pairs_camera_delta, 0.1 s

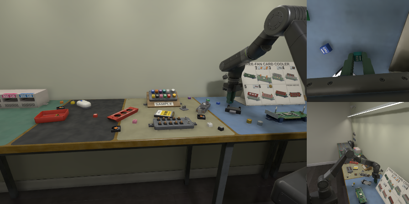R 503 -7 988, -1 95 31, 96 -8 28, 18. Base. Camera 323, 1 -95 -31

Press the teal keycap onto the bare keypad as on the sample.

position x=-5 y=-29 z=-13 rotation rx=-0.1 ry=+2.8 rz=+1.0 grip=-5
